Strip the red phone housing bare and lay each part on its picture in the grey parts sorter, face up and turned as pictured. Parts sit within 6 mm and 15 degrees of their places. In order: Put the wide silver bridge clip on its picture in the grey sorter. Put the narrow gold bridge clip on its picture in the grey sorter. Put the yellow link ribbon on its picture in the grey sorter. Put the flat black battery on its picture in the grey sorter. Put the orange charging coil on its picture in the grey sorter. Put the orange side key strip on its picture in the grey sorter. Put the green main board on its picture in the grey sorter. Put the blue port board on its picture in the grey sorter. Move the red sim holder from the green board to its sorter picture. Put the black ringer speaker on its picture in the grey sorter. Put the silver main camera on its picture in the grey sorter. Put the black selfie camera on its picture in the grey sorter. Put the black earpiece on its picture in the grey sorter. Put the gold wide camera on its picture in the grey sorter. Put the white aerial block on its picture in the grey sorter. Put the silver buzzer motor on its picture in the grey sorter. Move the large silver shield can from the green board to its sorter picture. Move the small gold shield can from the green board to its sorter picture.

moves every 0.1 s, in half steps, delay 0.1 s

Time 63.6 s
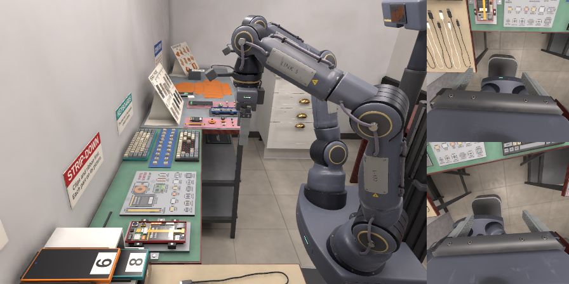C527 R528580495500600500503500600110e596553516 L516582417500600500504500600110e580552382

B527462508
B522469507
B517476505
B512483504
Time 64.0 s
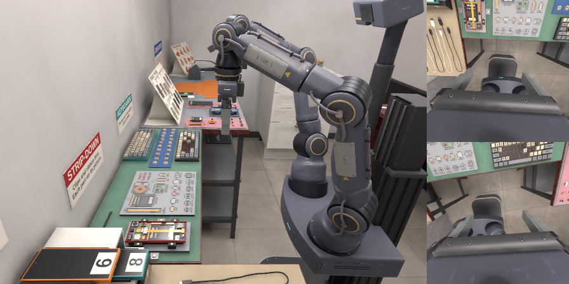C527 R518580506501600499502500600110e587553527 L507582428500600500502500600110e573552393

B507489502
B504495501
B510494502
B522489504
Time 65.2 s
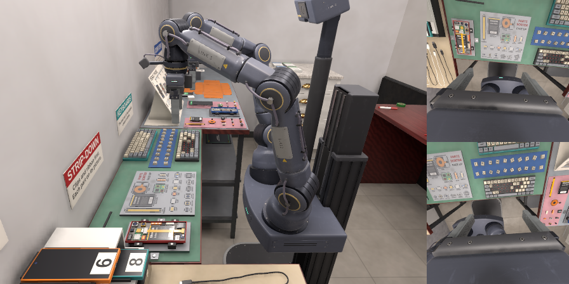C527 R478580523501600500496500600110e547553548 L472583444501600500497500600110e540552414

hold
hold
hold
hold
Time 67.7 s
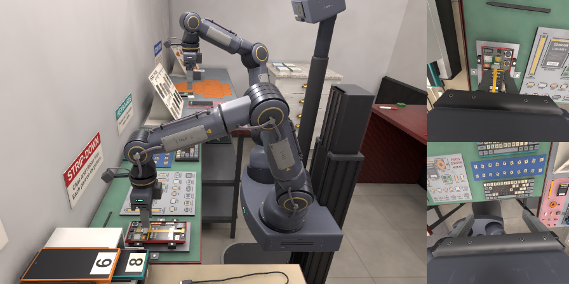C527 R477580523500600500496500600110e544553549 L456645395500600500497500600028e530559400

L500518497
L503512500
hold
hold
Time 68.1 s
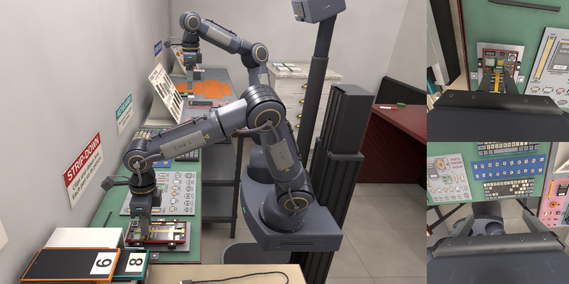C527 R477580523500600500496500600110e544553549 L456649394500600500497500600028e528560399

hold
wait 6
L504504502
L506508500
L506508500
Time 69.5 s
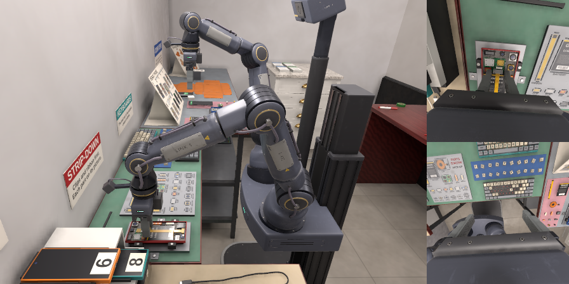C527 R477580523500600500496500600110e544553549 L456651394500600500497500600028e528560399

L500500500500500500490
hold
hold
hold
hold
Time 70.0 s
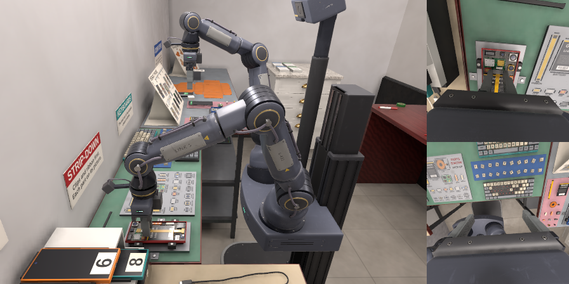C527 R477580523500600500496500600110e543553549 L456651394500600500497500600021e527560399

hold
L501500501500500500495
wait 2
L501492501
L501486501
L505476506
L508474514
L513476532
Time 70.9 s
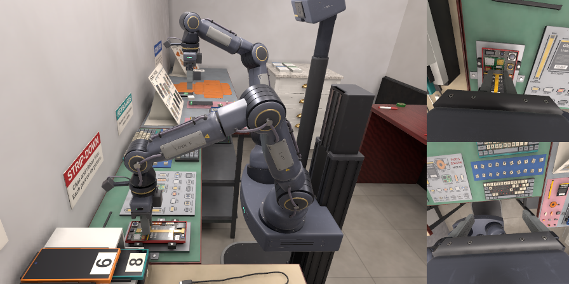C527 R477580523500600500496500600110e543553549 L456649394500600500497500600021e528559400

L518482549
L526490569
L531496583
L535498590
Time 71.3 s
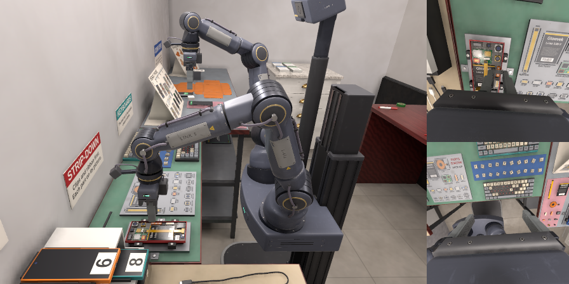C527 R477580523500600500496500600110e544553549 L460645404500600500497500600021e532557402

L536500592
L535504590
L530510579
L525518565
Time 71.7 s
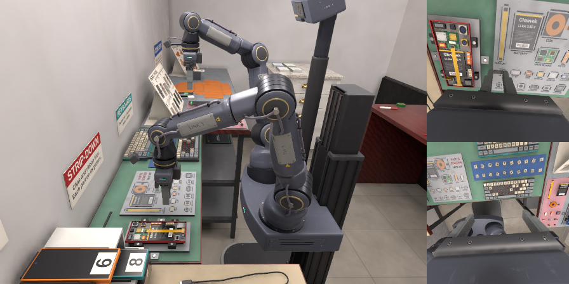C527 R477580523500600500496500600110e543553549 L467646425500600500497500600021e536554406

L518522546501500501500
L512522527
L506520516
L503518506
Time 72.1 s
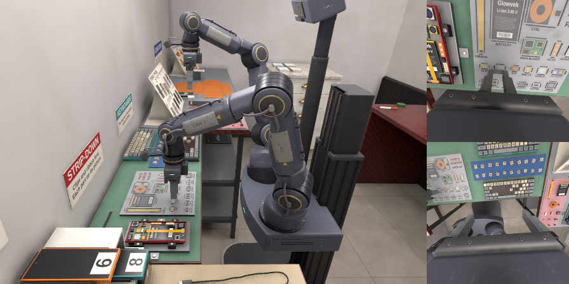C527 R477580523500600500496500600110e543553549 L470650433500600500497500600021e535554408

L501512501
L501506499
hold
hold
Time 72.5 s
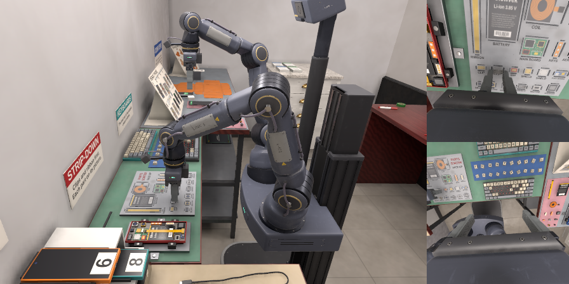C527 R477580523500600500496500600110e543553549 L471653434500600500497500600021e534555409

hold
L501504499
L501510499
L501512499
L501508499500500500510
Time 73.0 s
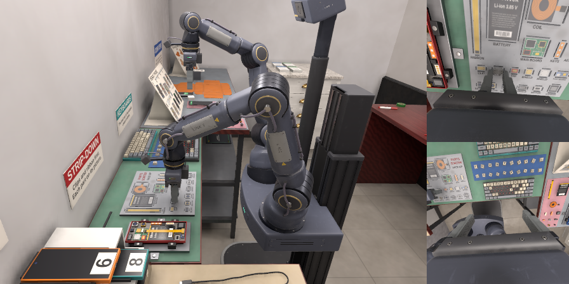C527 R477580523500600500496500600110e543553549 L471654434500600500497500600021e533555409

L501502499500500500505
hold
L501498501
hold
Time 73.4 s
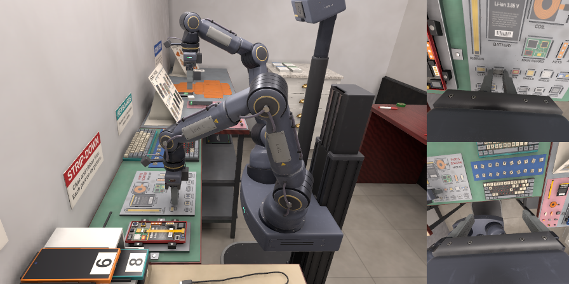C527 R477580523500600500496500600110e543553549 L471655434500600500497500600022e533555409

hold
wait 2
L501492499
L501484499
L503478494
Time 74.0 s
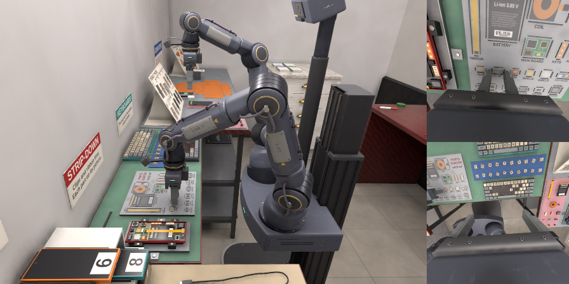C527 R477580523500600500496500600110e543553549 L471654434500600500497500600026e533555409

L506474486500500500497
L510472469
L515472451
L519476433
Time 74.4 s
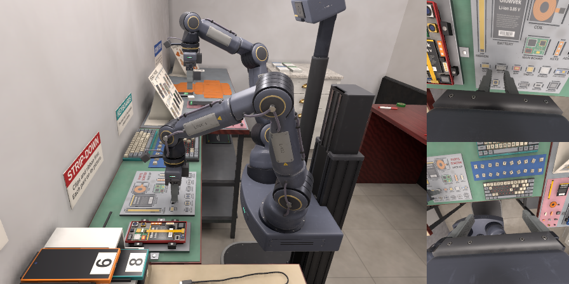C527 R477580523500600500496500600110e543553549 L471650431500600500497500600026e537554407

L523482419
L526486408
L526490405
L526494410
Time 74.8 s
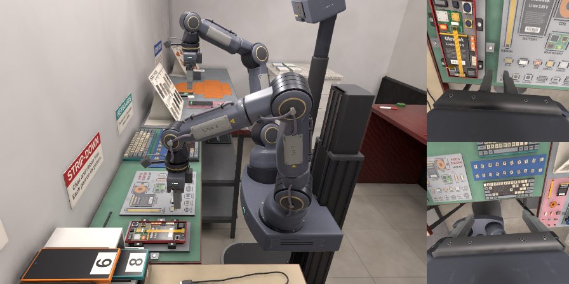C527 R477580523500600500496500600110e543553549 L475646415500600501497499600023e545553401

L523498422
L519500438
L514504454
L510510472
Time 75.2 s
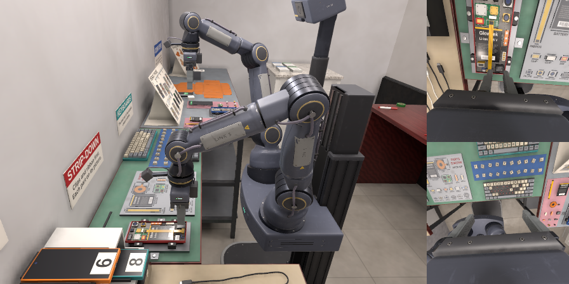C527 R477580523500600500496500600110e543553549 L480645398500600501497499600023e551553397

L505516485
L502516496
L501512499
L501506501
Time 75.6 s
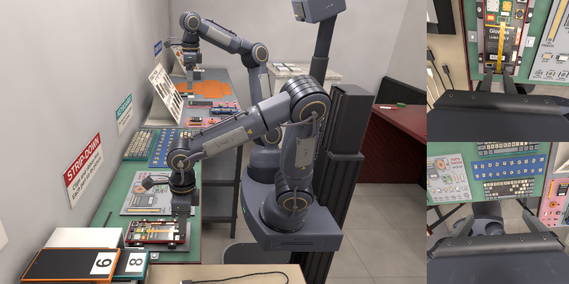C527 R477580523500600500496500600110e543553549 L481648394500600500497500600023e551553397

hold
hold
hold
L501502499
L500508500
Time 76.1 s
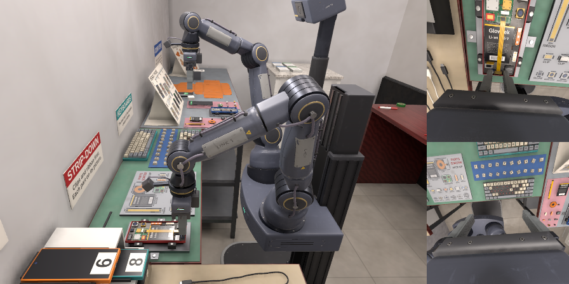C527 R477580523500600500496500600110e543553549 L481649394500600500497500600023e550553397

L501510501
L503506500
L503502500
hold
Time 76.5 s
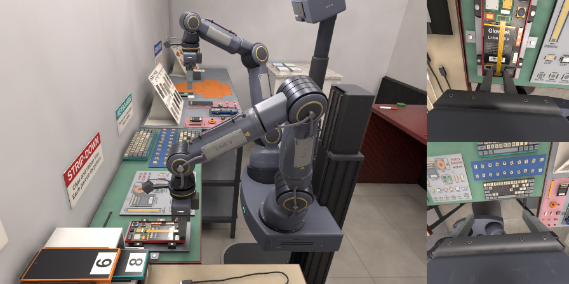C527 R477580523500600500496500600110e543553549 L481651394500600500497500600023e549553397

hold
L501500501500500500489
hold
hold
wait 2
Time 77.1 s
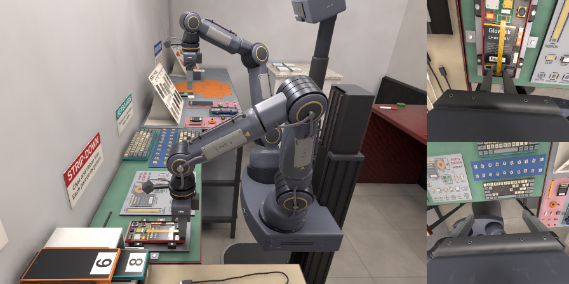C527 R477580523500600500496500600110e543553549 L481651394500600500497500600017e549553397

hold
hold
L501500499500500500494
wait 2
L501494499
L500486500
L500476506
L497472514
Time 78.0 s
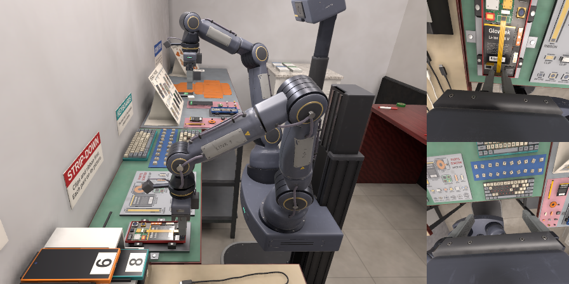C527 R477580523500600500496500600110e543553549 L481649394500600500497500600016e550553397

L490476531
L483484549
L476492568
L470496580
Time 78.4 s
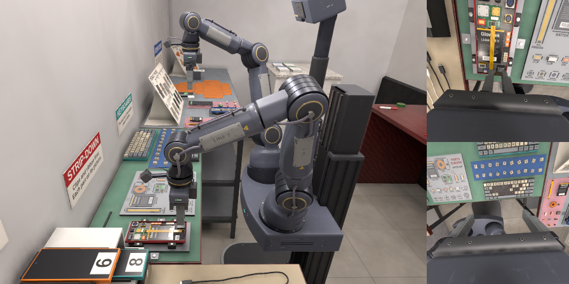C527 R477580523500600500496500600110e543553549 L479645400500600500497500600017e549553398

L470504582
L472512578
L476518563
L483522549
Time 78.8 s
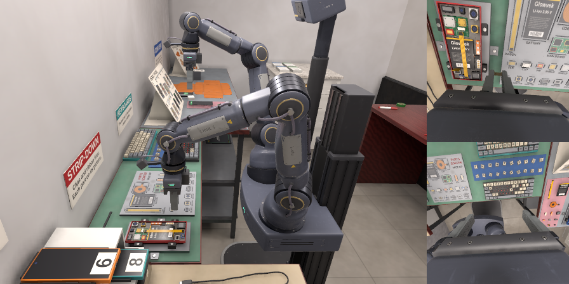C527 R477580523500600500496500600110e543553549 L471647419500600500497500600016e539554403

L490522528
L498520513
L501516504
L501512501
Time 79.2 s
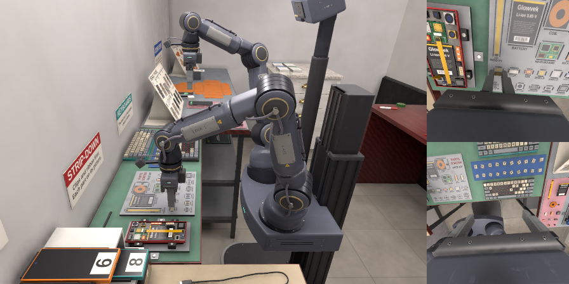C527 R477580523500600500496500600110e543553549 L469651424500600500497500600016e536555405

L501506499
hold
hold
hold
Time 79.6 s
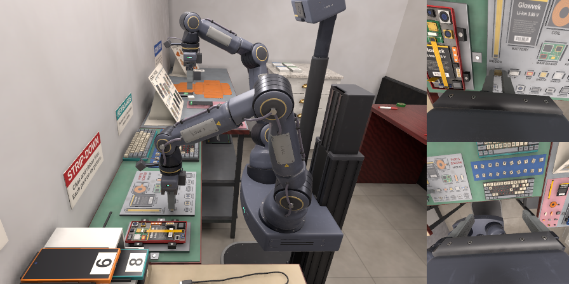C527 R477580523500600500496500600110e544553549 L469653424500600500497500600016e535555405

L500504500
L500510500
L503510500
L503506500499500501510
L503502500499500501505
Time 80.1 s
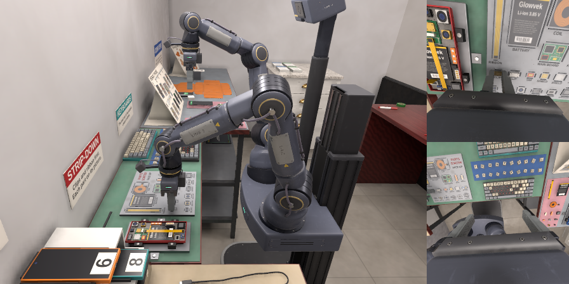C527 R477580523500600500496500600110e543553549 L469654424500600500497500600016e534555406

L503502500500500500500
hold
hold
L500498500
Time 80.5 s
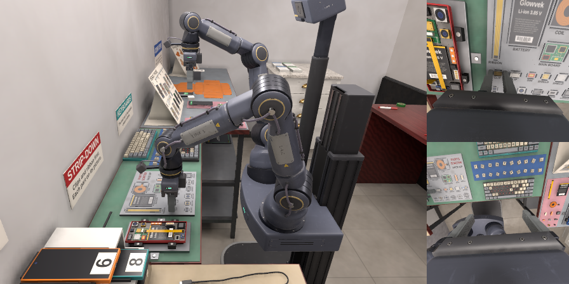C527 R477580523500600500496500600110e543553549 L469655424500600500497500600021e534555406

hold
hold
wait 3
L503492500
L503484500
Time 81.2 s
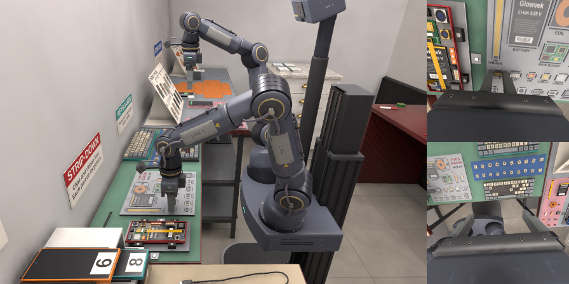C527 R477580523500600500496500600110e543553549 L469655424500600500497500600021e534555406

L503476494
L506472486500500500494
L511470468
L517472451500500497500
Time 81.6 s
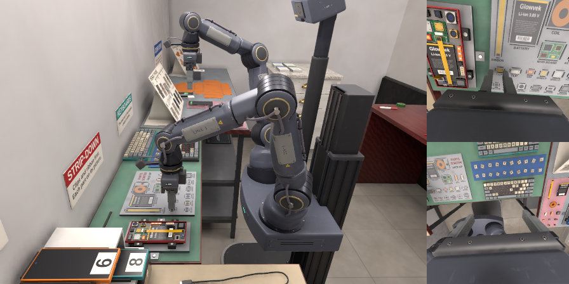C527 R477580523500600500496500600110e543553549 L470650422500600500497500600021e536555405

L521478431
L524482420500500494500
L527486418
L526490422499500496500
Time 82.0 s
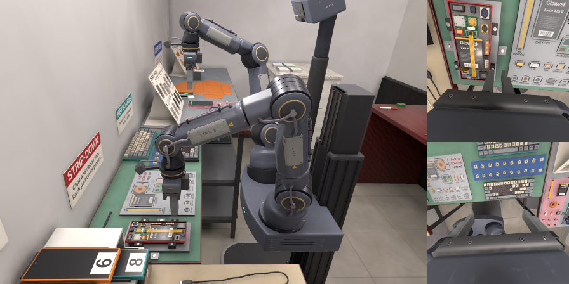C527 R477580523500600500496500600110e543553549 L474646407503600500497500600015e543554400

L522496436
L514502454500500497500
L510510472
L505516487
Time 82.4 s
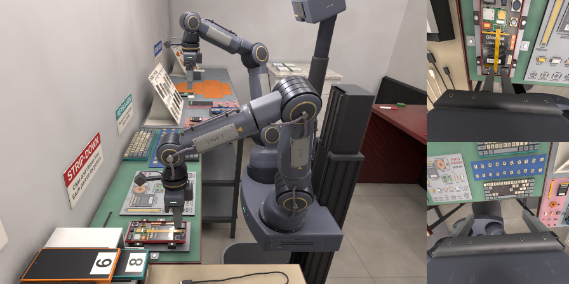C527 R477580523500600500496500600110e543553549 L478645395505600500497500600015e546554398

L503516497
L503512500
L503506500
hold
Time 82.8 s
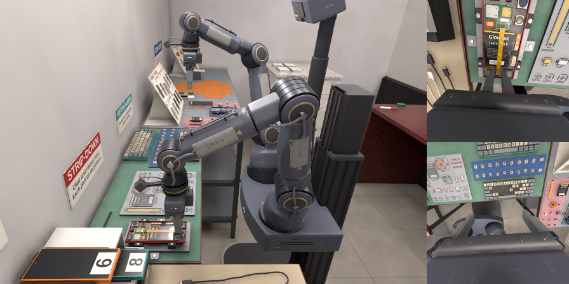C527 R477580523500600500496500600110e543553549 L478649394505600500497500600015e545554397

hold
L501506501
L501510501
L500512500
L500506500
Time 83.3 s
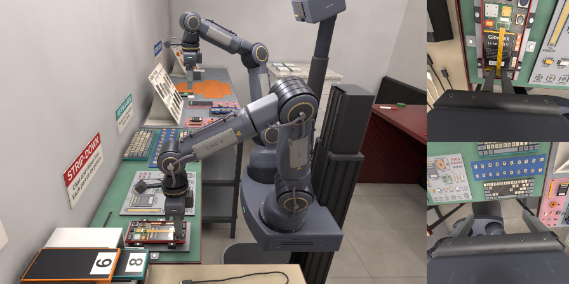C527 R477580523500600500496500600110e543553549 L478650394505600500497500600015e544554397

L503504500
L503500500
L503500500500500500492
hold
hold
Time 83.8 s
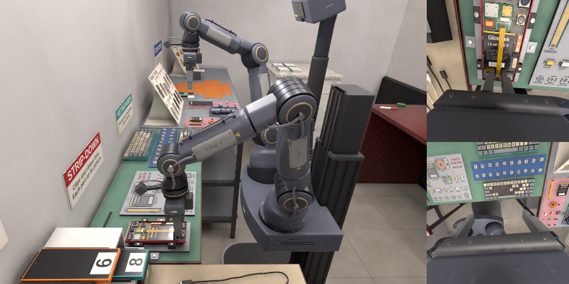C527 R477580523500600500496500600110e543553549 L478651394505600500497500600015e544554397

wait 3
L501500499500500500497
hold
hold
L501494499
L501486501
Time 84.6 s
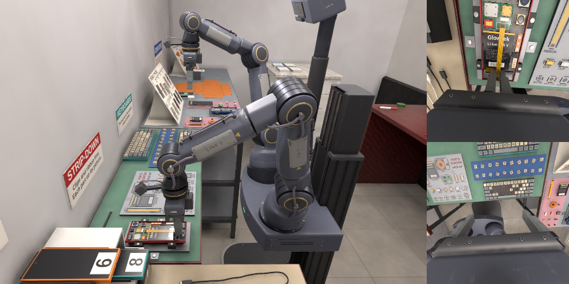C527 R477580523500600500496500600110e543553549 L478651394505600501497499600008e544554397

L497476506
L491472514
L481474529
L469482546
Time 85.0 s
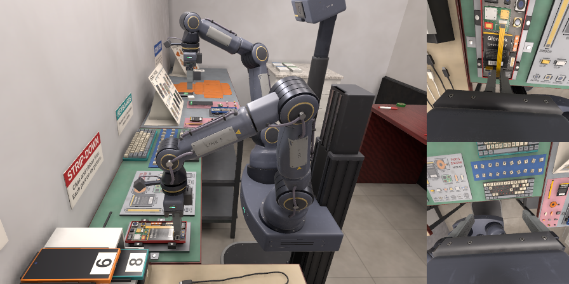C527 R477580523500600500496500600110e543553549 L477647395505600501497500600008e545554398

L455490561
L445496576
L442506579
L448514570
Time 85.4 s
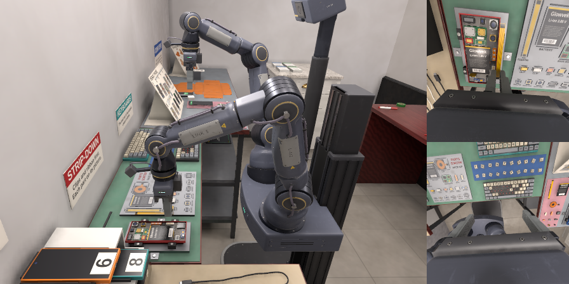C527 R477580523500600500496500600110e543553549 L468645408505600500497500600008e537555401

L460518557
L470522544e459512530
L481524526
L491520511
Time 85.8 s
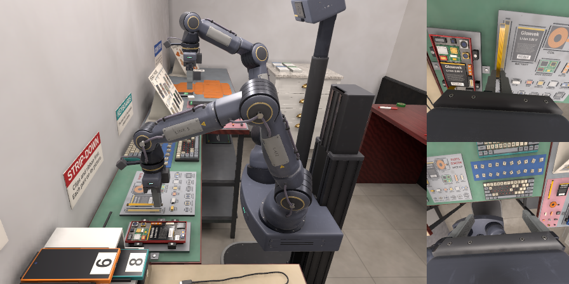C527 R477580523500600500496500600110e544553549 L459649420506600500497500600008e526558408

L497516503
L501512501
hold
hold
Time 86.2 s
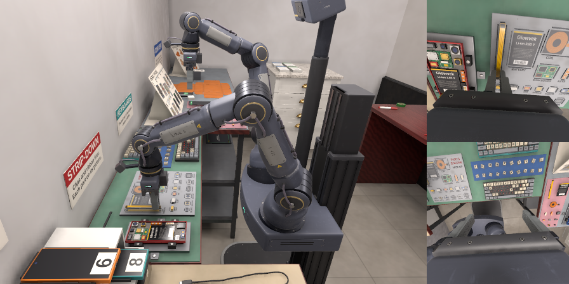C527 R477580523500600500496500600110e544553549 L457653422505600500497500600008e523559409

hold
L501506499
L501512499
L503510500
